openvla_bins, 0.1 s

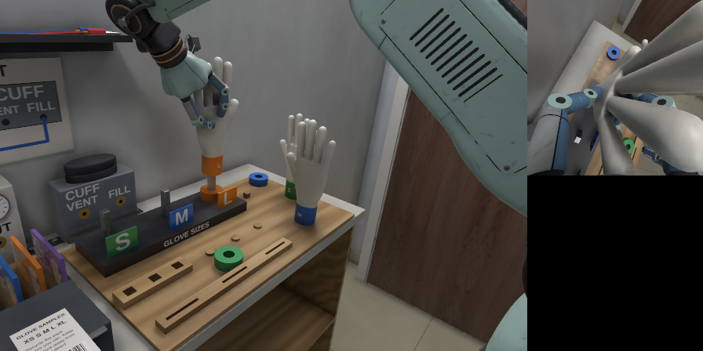R -108 -123 747, 34 57 75, 75 32 -58, 26, tips 0 -27 147, 15 10 144, -16 10 145. Camera 424, 7 -91 -40

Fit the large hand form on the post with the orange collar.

128 130 129 128 128 128 20 128 128 128 128 128 128 128 128 128
